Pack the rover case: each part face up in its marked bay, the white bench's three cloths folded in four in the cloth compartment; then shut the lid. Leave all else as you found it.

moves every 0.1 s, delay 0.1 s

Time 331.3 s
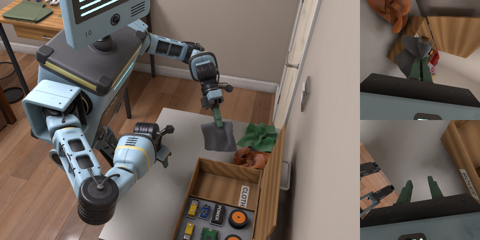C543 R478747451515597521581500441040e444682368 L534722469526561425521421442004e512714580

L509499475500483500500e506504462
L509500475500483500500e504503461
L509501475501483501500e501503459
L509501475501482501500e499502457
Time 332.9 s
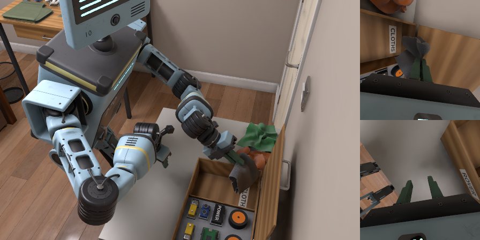C543 R478747451515597521581500441040e444682368 L549727430572566477562425480004e503708516

L503507497
hold
L500501500
hold
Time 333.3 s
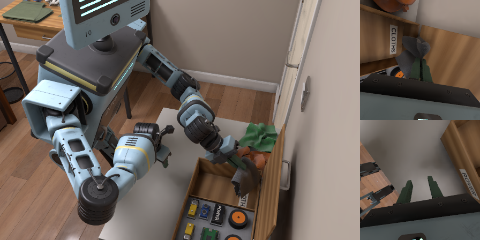C543 R478747451515597521581500441040e444682368 L550730428571567478564425481004e502708515

hold
hold
hold
hold
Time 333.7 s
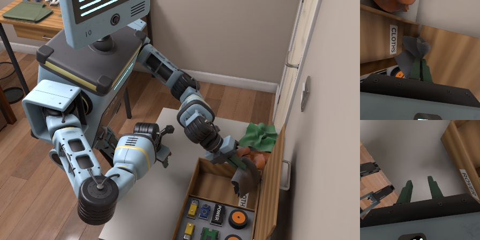C543 R478747451515597521581500441040e444682368 L550730428571567478564425481004e502708515

hold
hold
hold
hold
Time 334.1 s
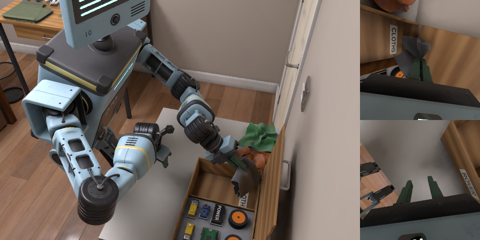C543 R478747451515597521581500441040e444682368 L550730428571567478564425481004e502708515

hold
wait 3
L499503500
L498506500
L495511501
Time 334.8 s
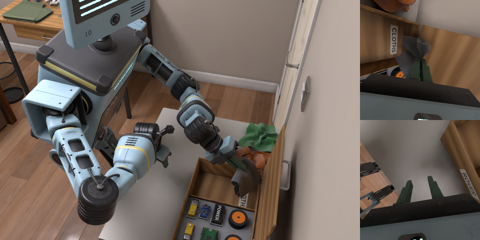C543 R478747451515597521581500441040e444682368 L550731428571567478564425481004e502709516

L494515501501500501500
L495518501
L496519501
L498520501500499501500
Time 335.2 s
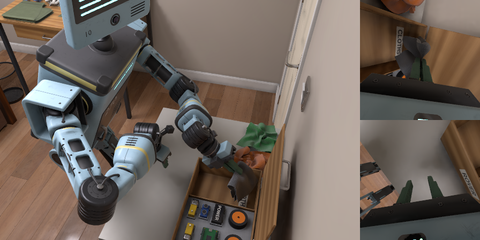C543 R478747451515597521581500441040e444682368 L548738429571567479564426480004e500713516

L499520500e498505501
L496519500500500502500
L494518502501500503500
L491517503501500504500
